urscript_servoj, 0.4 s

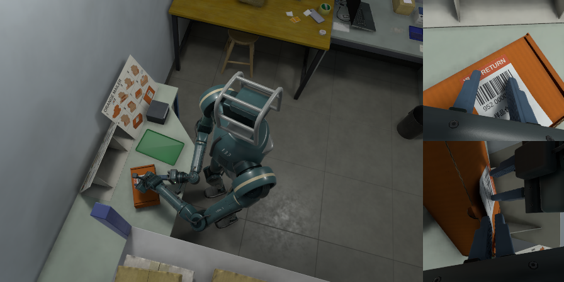R joints 5 9 -61 87 -72 -82 5, 426 -94 84, 90 -40 -18, 18 -2 98, 6. L joints 50 7 -78 71 38 -47 17, 524 -103 82, 41 -45 -80, -77 -64 -4, 36. Torso joints 499. Base. Camera 408 484 1671, -20 -39 -90, -94 35 5
servoj([0.0901, 0.1636, -1.0627, 1.5108, -1.2501, -1.4284, 0.0827]) # right
rq_move(240) # right
servoj([0.8752, 0.1164, -1.3672, 1.2401, 0.6627, -0.8211, 0.3035]) # left
rq_move(171) # left
set_torso([0.499])
set_base([0.000, 0.000, 0.0000])

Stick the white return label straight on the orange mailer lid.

servoj([-0.0027, 0.4309, -1.0491, 1.8397, -1.1387, -1.4200, 0.0435]) # right
rq_move(198) # right
servoj([0.8612, 0.0716, -1.3438, 1.2660, 0.4592, -0.9524, 0.6161]) # left
rq_move(153) # left
set_base([0.000, 0.000, 0.0003])
